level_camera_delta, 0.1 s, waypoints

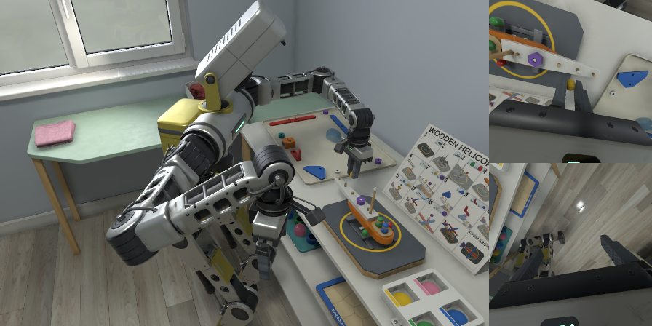R 34 578 524, 0 100 0, -34 0 -94, 110. L 336 760 1027, 1 100 1, -36 -1 93, 16. Base. Camera 917, -2 57 82, 100 4 0

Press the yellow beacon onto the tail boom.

R501500500 L496527467500501500485 B500500500
